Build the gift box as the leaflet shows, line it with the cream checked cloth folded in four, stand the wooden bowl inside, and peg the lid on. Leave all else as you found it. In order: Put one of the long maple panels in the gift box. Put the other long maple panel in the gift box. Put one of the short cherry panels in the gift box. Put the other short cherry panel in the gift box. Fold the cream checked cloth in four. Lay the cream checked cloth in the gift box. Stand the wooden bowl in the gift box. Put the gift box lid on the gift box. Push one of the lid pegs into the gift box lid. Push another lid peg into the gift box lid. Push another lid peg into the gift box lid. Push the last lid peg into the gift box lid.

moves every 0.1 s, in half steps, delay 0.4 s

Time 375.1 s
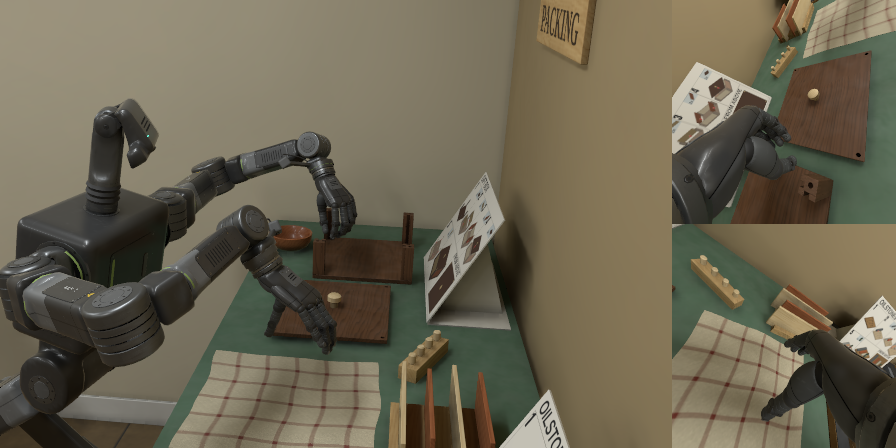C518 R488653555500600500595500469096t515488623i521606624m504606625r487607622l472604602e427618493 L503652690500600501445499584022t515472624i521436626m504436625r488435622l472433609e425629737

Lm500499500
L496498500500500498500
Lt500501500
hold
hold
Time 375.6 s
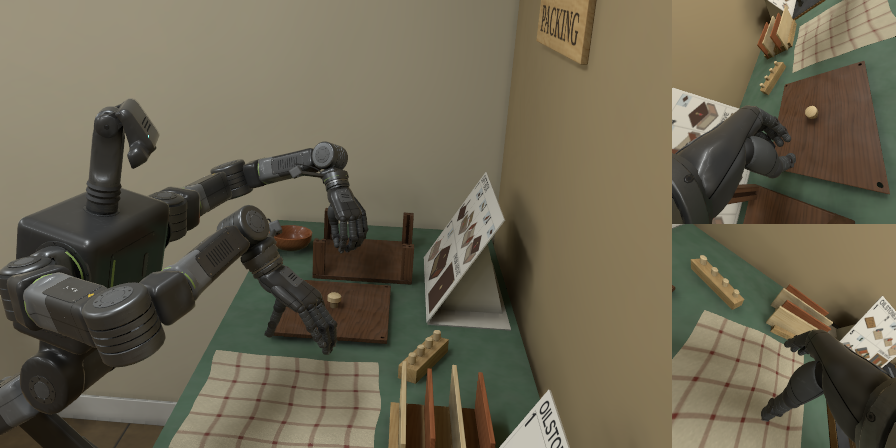C518 R488653555500600500595500469096t515488623i521606624m504606625r487607622l472604602e427618493 L507654680499600500455500589019t515470624i521436626m504436626r488435622l472433609e433630734

hold
R496498498 L496494498
R496496498
L496494498
hold
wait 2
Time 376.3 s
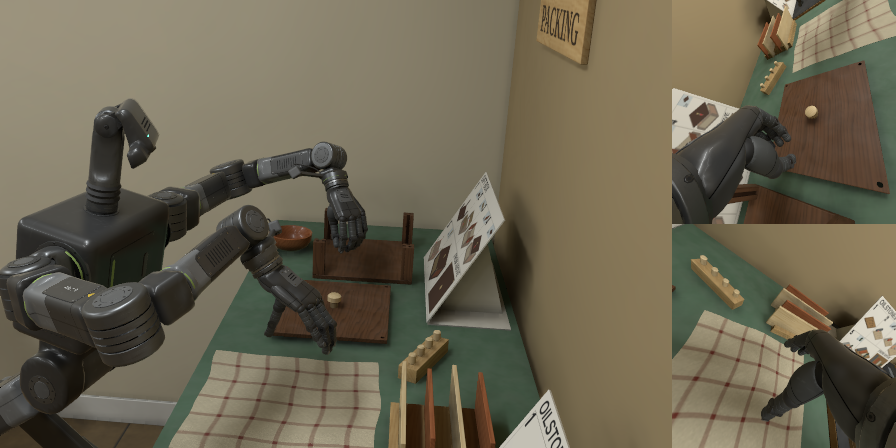C518 R488653555500600500595500469096t515488623i521606624m504606625r487607622l472604602e427618493 L507654680500600500455500589020t515471624i521436626m504436625r488435622l472433609e433630734

B505500496
B516498487
B531496475
B543494466
B549494461
B547494463
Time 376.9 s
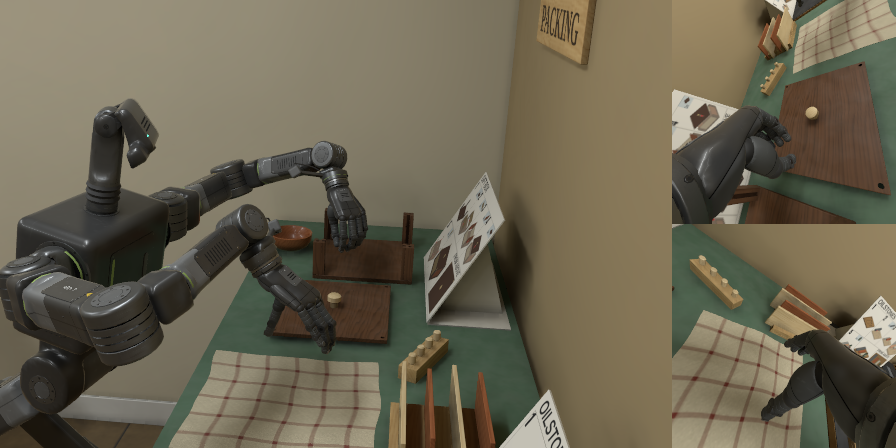C518 R488652554500600500595500468096t515488623i521606624m504606625r487607622l472604602e427618493 L508653678500600500456500590020t515471624i521436626m504436625r488435622l472433609e434630734

B539495469
B526496479
hold
hold
hold
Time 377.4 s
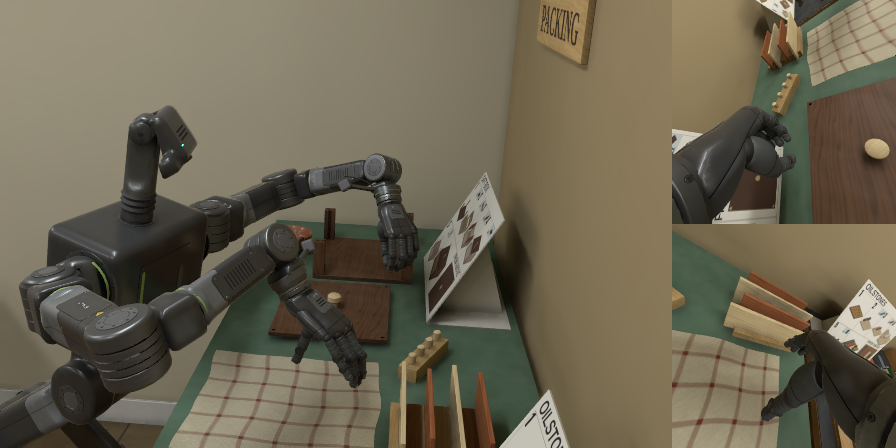C518 R504653526499600500589501455096t515488623i521606624m504606625r487607622l472604602e433618474 L540654646499600500469500595020t515471624i521436626m504436625r488435622l472433609e474630712

hold
R506506492
hold
hold
hold
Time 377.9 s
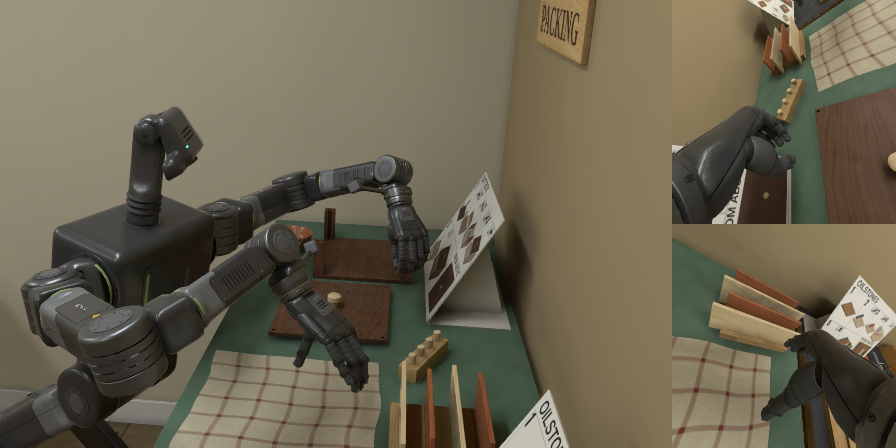C518 R502651524500600500589500454096t515488623i521606624m504606625r487607622l472604602e433617472 L541653645500600500470501595020t515471624i521436626m504436625r488435622l472433609e477629710

hold
hold
hold
L501498474500494500500
L505496446500488500500
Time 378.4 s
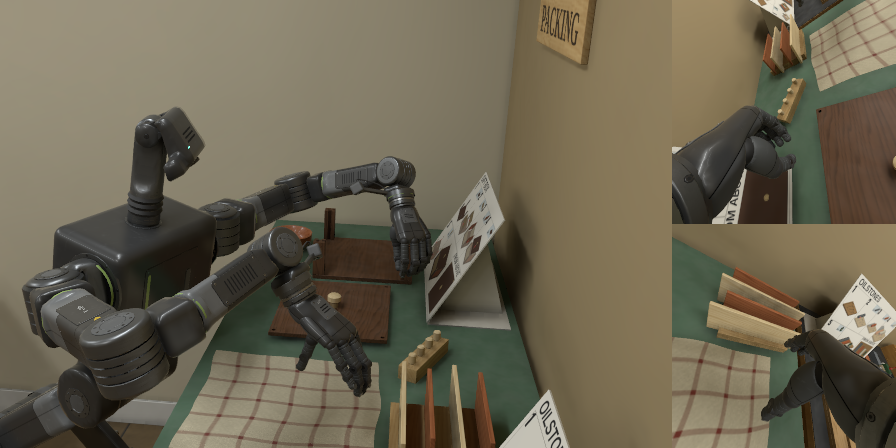C518 R503652523500600500589500454096t515488623i521606624m504606625r487607622l472604602e433618472 L542653644500600500470500595020t515471624i521436626m504436625r488435622l472433609e478630709

L510496414500480500500
L512496398500476500500
L513496388500472500500
L513494386500472498500
L513494384500472498500
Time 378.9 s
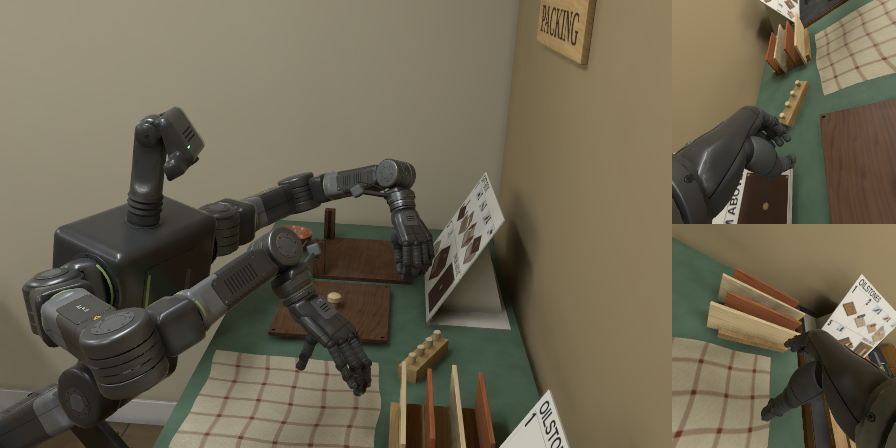C518 R503652523500600500589500454096t515488623i521606624m504606625r487607622l472604602e433618472 L543653637500600500465500594020t515471624i521436626m504436625r488435622l472433609e480630708

L513496384500472498500e570494430
L513496386500472500500
L515494384498470498500
L515496384498470500500
L513498386500472500500
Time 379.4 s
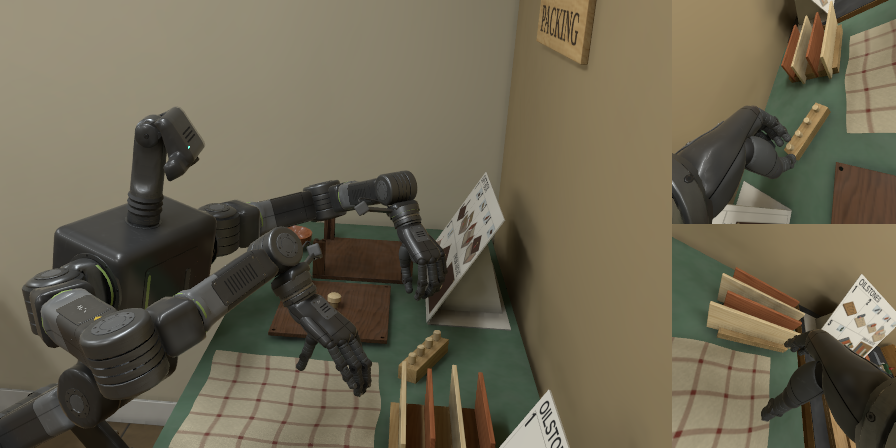C518 R503652523500600500589500454096t515488623i521606624m504606625r487607622l472604602e433618472 L547653606500600501442499582020t515471624i521436626m504436625r488435622l472433609e500630691

L513496384500472498500
L513494384500472498500e543482383
L513494386500472498500e533478381
L513496386500472500500e525480375
L513496386500472498500e515482372
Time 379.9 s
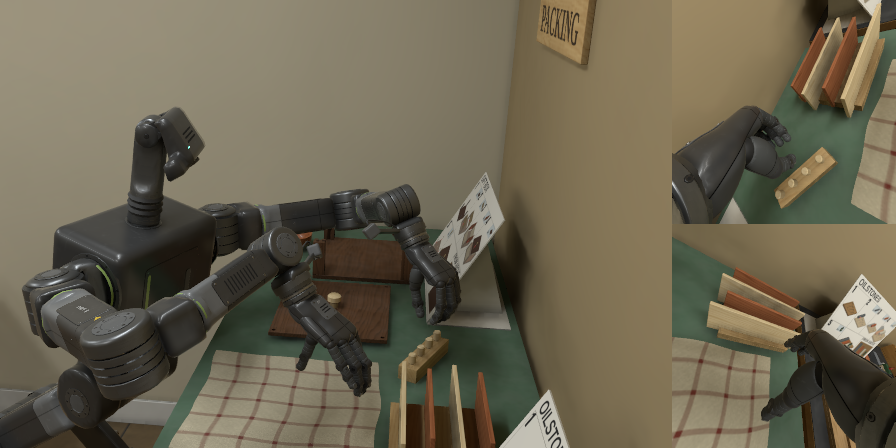C518 R503652523500600500589500454096t515488623i521606624m504606625r487607622l472604602e433618472 L551653577500600500424500565020t515471624i521436626m504436625r488435622l472433609e515628666

L513498386500472498500e505484368
L515494386500472498500e493482366
L515496386498472498500
L513498388498472498500
L514504396500474500500
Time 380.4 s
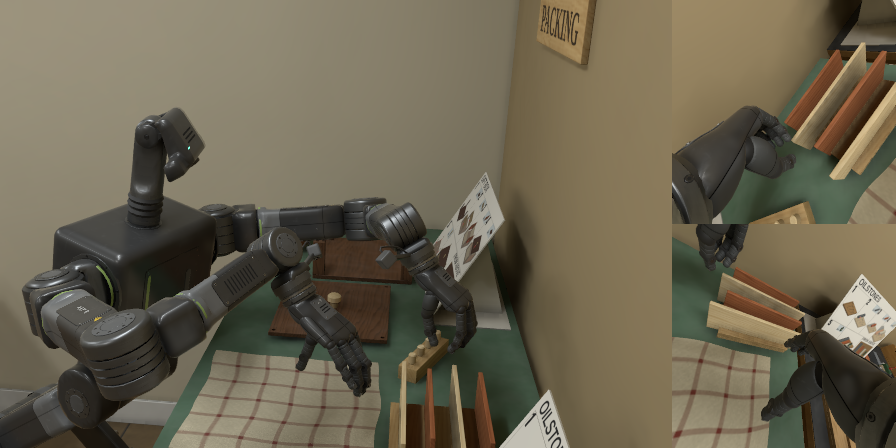C518 R503652523500600500589500454096t515488623i521606624m504606625r487607622l472604602e433618472 L554652551500600501412499547020t515471624i521436626m504436625r488435622l472433609e520624641

L508518428500482500500
L505532464500490498500
L502528492
hold
L500500504
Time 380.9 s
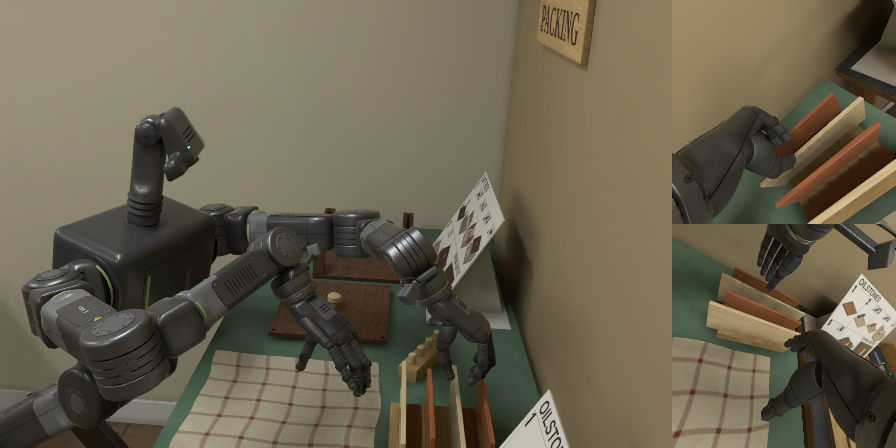C518 R503652523500600500589500454096t515488623i521606624m504606625r487607622l472604602e433617472 L557653523499600501403499525020t515471624i521436626m504436625r488435622l472433609e514620607

hold
hold
hold
hold
L500498506
hold
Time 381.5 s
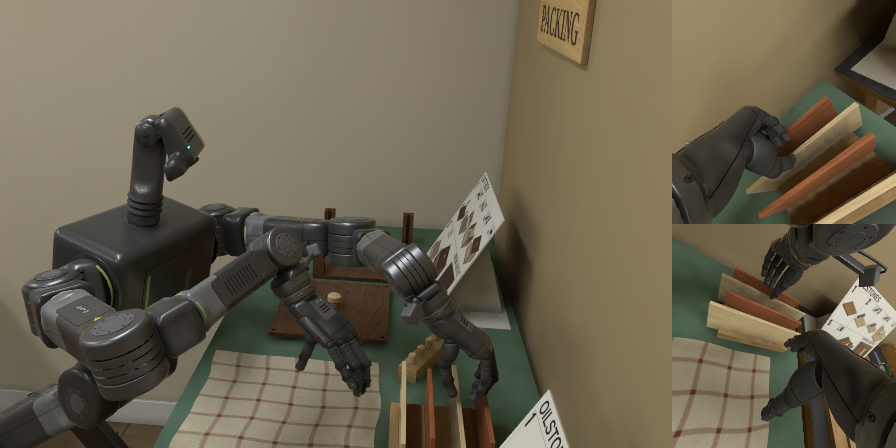C518 R503652523500600500589500454096t515488623i521606624m504606625r487607622l472604602e433617472 L558658520500600501403500522020t515471624i521436626m504436625r488435622l472433609e511622601

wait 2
L492508504498502500500
L488520504
L490530504
L496530504
L498520502
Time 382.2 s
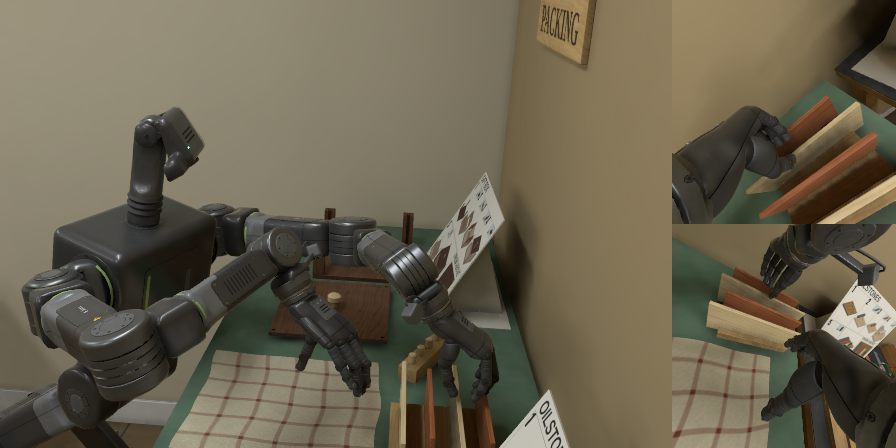C518 R503652523500600500589500454096t515488623i521606624m504606625r487607622l472604602e433617472 L558658521500600501403500522020t515471624i521436626m504436625r488435622l472433609e511622602

L498506502
hold
Lt500497500i500504500m500503500r500503500l500504500
Lt500495500i500506500m500505500r500505500l500506500
Li500506500m500505500r500505500l500506500
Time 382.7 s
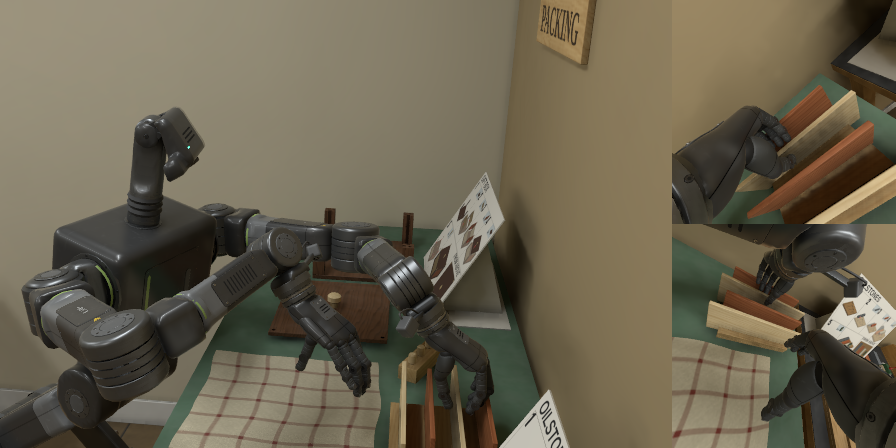C518 R503652523500600500589500454096t515488623i521606624m504606625r487607622l472604602e433617472 L557664521500600500403500523020t515471624i521436626m504436625r488435622l472433609e513626604

Lt500496500i500506500m500505500r500505500l500506500
Lt500496500i500506500m500505500r500505500l500506500
Lt500496500i500507500m500505500r500505500l500506500
Lt500501500i500502499m500505500r500506500l501505500
Lt500498500i500503499m500503500r500506500
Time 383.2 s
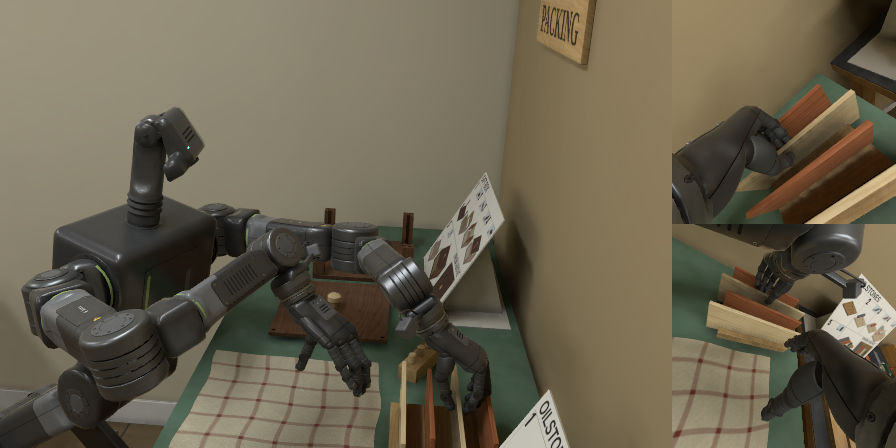C518 R503652523500600500589500454096t515488623i521606624m504606625r487607622l472604602e433617472 L556664521500600500403500523011t515466624i521442626m504441625r488440622l472439610e513626604

Lt500491497i499507497m500501499r500507500l500504500
Lt501482494i499507497m500501498
Lt502477492i499509496m500502498
Lt502479492r501503499
hold
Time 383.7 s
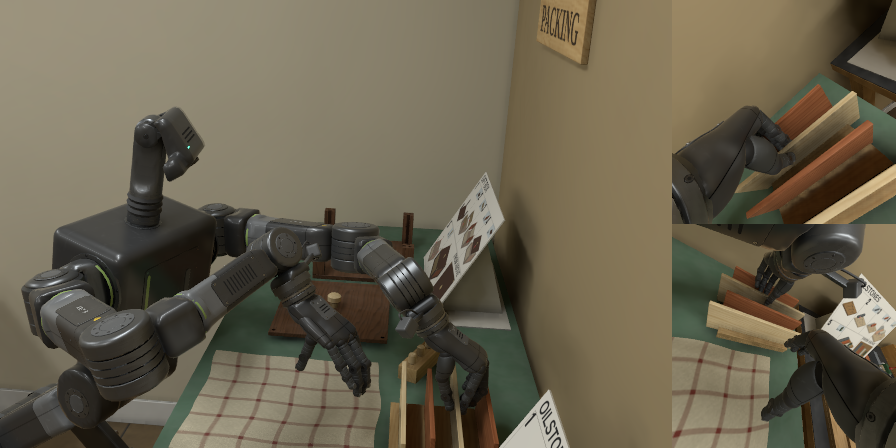C518 R503652523500600500589500454096t515488623i521606624m504606625r487607622l472604602e433617472 L556664521500600500403500523005t515467625i521448626m504447625r487450622l472448610e513626604

Lt502480493
hold
hold
R498476490 L498476502e498482496
R495452474 L498452502
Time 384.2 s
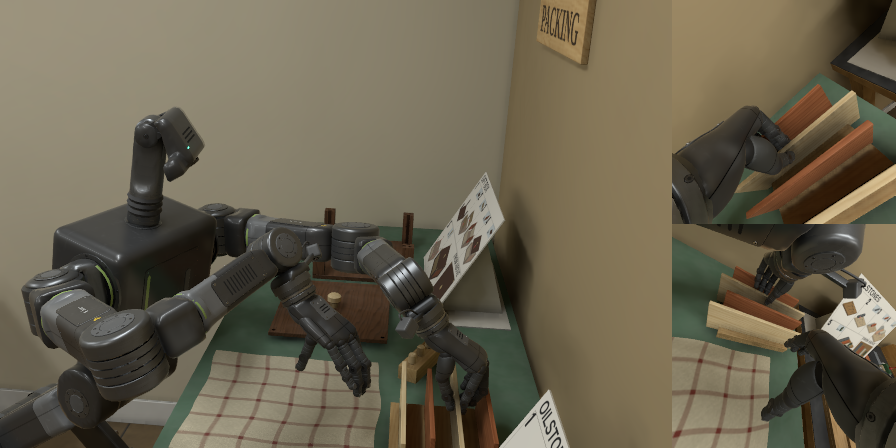C518 R503652523500600500589500454096t515488623i521606624m504606625r487607622l472604602e433617472 L556664521500600500403500523003t515466625i520448626m504448624r488451623l472450610e513626604

R493424458 L498422502
R491412452 L498406502
R493414454 L498394504
R495434464 L494398512
R498464480 L487426544e507462532
R500486496 L480462578e528484579
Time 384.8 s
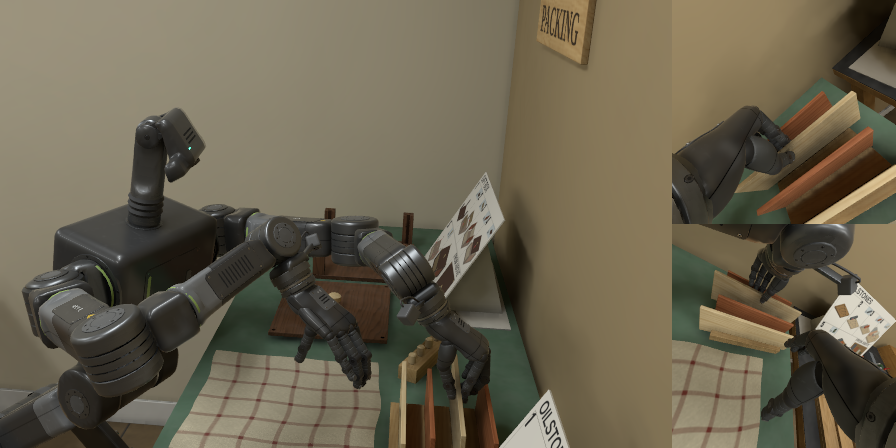C518 R503645518500600500589500454096t515488623i521606624m504606625r487607622l472604602e430614471 L556657521500600500403500523003t515466625i520448626m504448624r488451623l472450610e512622603

L476486603e536502605
R500496506 L474494603e528506605
L476498587e520510584
L481500562e511510560
L489500534
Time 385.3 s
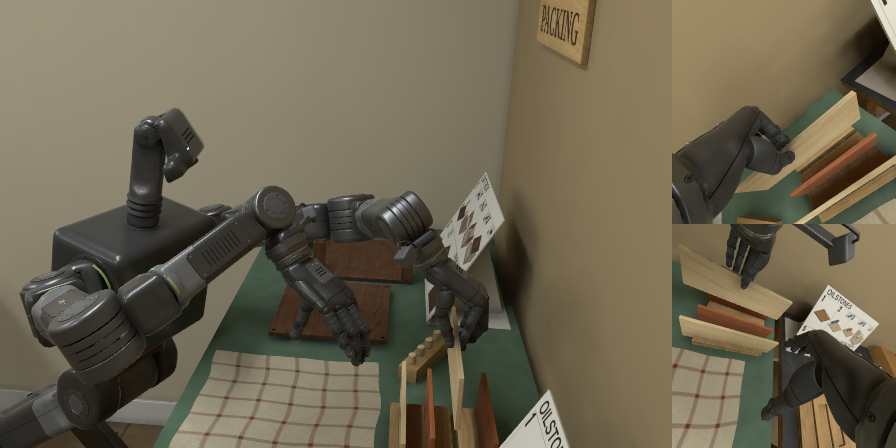C518 R502631510500600500589500454096t515488623i521606624m504606625r487607622l472604602e426609470 L554637528500600500403500523003t515466625i520448626m504448624r488451623l472450610e512612609

Lt501480493i500508497m500501500r500503498
hold
hold
hold
hold
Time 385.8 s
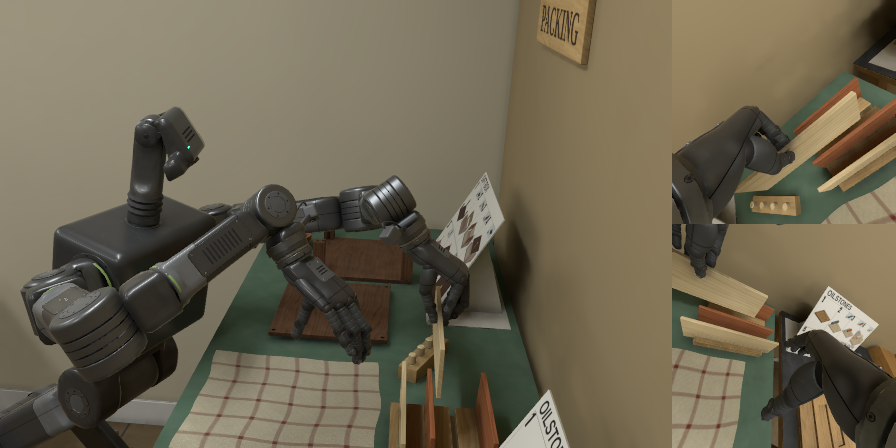C518 R502631511500600500589500454096t515488623i521606624m504606625r487607622l472604602e426609470 L550636547501600499403501523003t515466625i520448626m504448624r488451623l472450610e517613628

hold
R498496504
hold
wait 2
R498494502 L496492502
R496484502500500498500e498490502 L496482502e498504492
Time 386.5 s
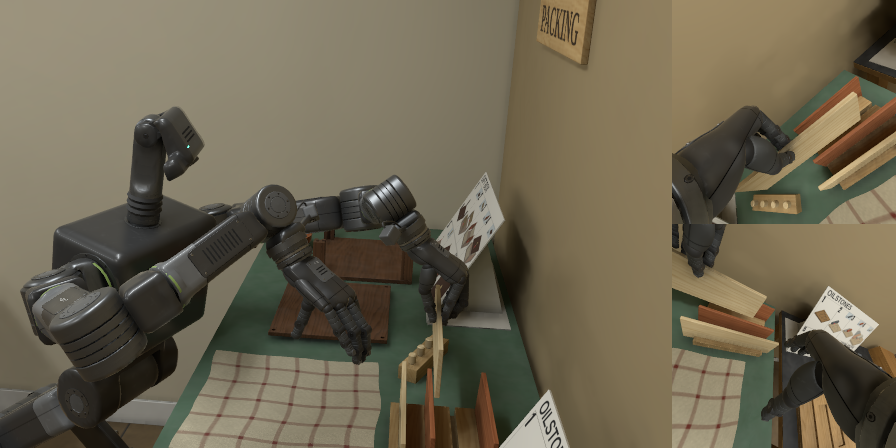C518 R502631511500600500589500454096t515488623i521606624m504606625r487607622l472604602e426609470 L550637547500600500403500523003t515466625i521448626m504448624r487451622l472450610e518613628

R496468504e494476506 L496466502e494500488
R494454504e492462508 L496454502e490488486
R496446504e492456512 L496444504500500498500e488480484
R498446502498500500500e494456512 L496444502e486476484
R500446500e492452512 L498444500e484468486
R498452500e490454508 L498452500e484466490
R498454500e488454508 L500456502e486466490
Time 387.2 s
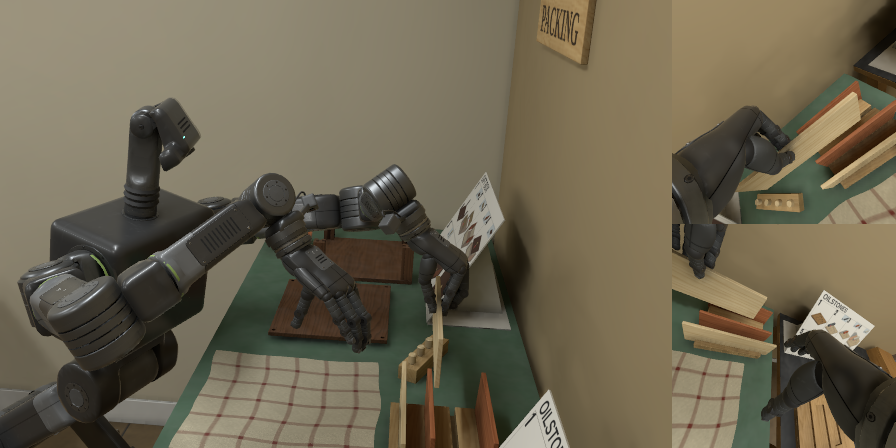C518 R501625511501600500589499454096t515488623i521606624m504606625r487607622l472604602e425604471 L550631547500600499403500523003t515466625i521448626m504448624r487451622l472450610e516612626

R498458502e490458506 L498458502e486470492
R498456500e492456508 L500454502e486468490
R500454502e492454508 L498452500e486464490
R500454502e492454508 L498454500e486462490
R500454502e494454508 L500454502e488464490
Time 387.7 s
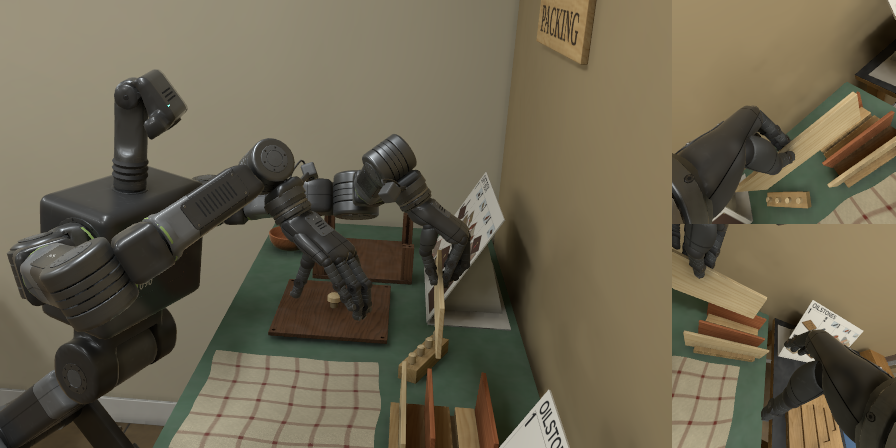C518 R501612511501600499589499454096t515488623i521606624m504606625r487607622l472604602e423590474 L550617547501600500403501523003t515466625i521448626m504448624r487451622l472450610e512603623

R498458500e494458506 L500460502e490468490
R498460500e496462504 L500460500e490470488
R500460500e496460504 L498460500e490470488
R500454500e496454506 L498454500e488468486
R500462502e496456504 L498462502e490474488
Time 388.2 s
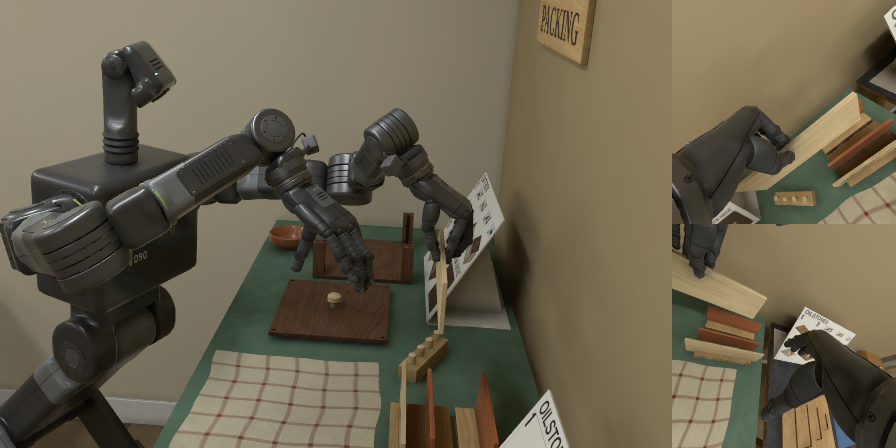C518 R501602511501600499589499454096t515488623i521606624m504606625r487607622l472604602e421580476 L550607547501600500403501523003t515466625i521448626m504448624r487451622l472450610e509596622

R500470502502500500500e498466502 L500470502500500502500e492482486
Re500482502 L500484502e492498486
R498496500500500502500 Le496506488
Li500507497m500502499r501504498
hold
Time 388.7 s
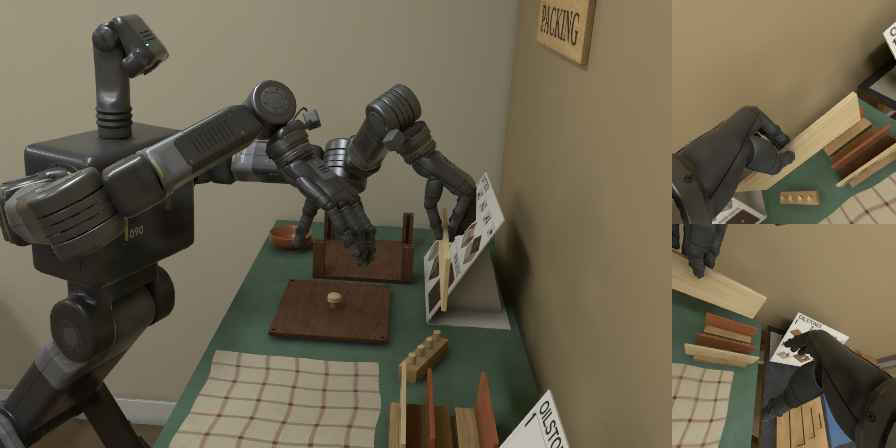C518 R502592511501600499589499454096t515488623i521606624m504606625r487607622l472604602e420570477 L550597547501600500403501523003t515466625i521448626m504448624r487451622l472450610e507588619

hold
hold
L489500530
R498496502 L481508560
L474516593
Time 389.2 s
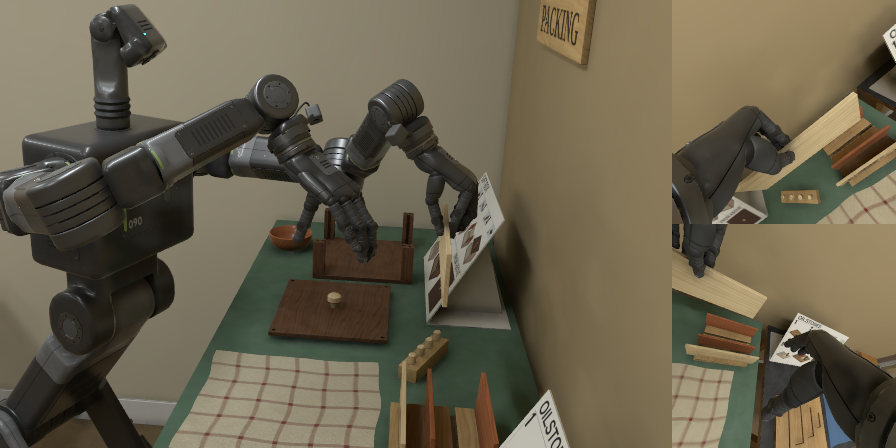C518 R502591511500600500589500454096t515488623i521606624m504606625r487607622l472604602e420567477 L550596547500600500403500523003t515466625i521448626m504448624r487451622l472450610e506588617

L468518607e512538604
L465518617500500500500e509514628
L465518617500502500500e501492642
L465520617e489480646
L465520615e477484641
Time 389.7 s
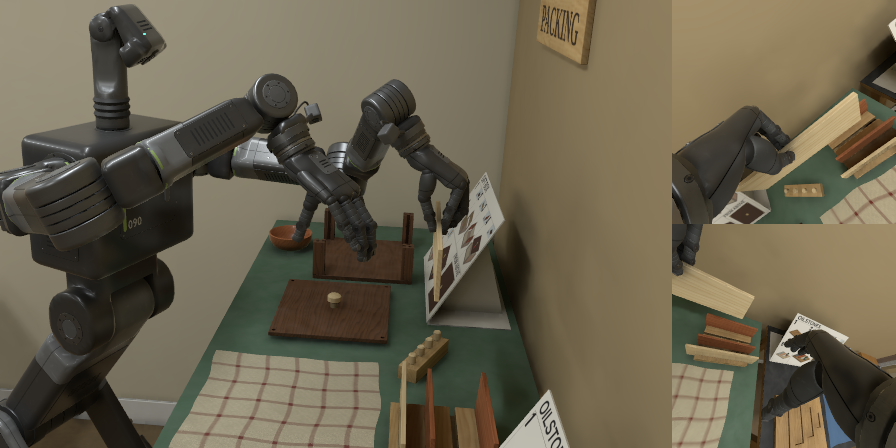C518 R502590511500600500589500454096t515488623i521606624m504606625r487607622l472604602e420567477 L547598556500600500403500523003t515466625i522448626m504448624r487451622l472450610e508593627

L463520615e465496633
L463522615
L465520615498502500500
L465520617
L463518615
